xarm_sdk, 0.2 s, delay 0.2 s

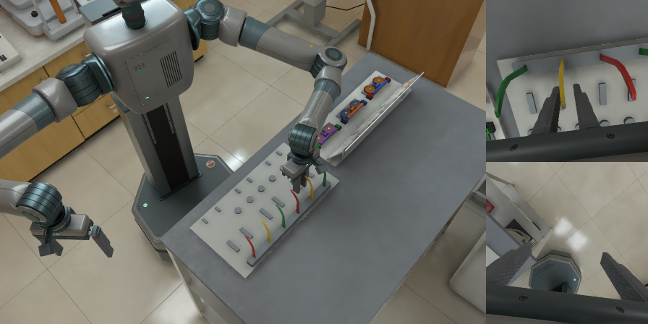R 503 -469 266, 0 1 -100, -64 -77 0, 128. L 610 195 57, 0 0 -100, 17 -99 0, 24. Base. Camera 1180 -359 1316, -50 30 -81, 59 80 -7
right.set_servo_cartesian([502.6, -468.9, 265.9, -179.8, 0.2, -40.0])
right.set_gripper_position(850)
left.set_servo_cartesian([609.9, 195.2, 56.6, -179.9, -0.2, 9.8])
left.set_gripper_position(161)
base.move(0.0, 0.0, 0.0)

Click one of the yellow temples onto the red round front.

right.set_servo_cartesian([502.5, -468.8, 265.9, -179.8, 0.2, -40.0])
left.set_servo_cartesian([654.7, 202.0, 48.4, -180.1, -1.6, 9.8])
base.move(-0.1, -0.1, 0.0)
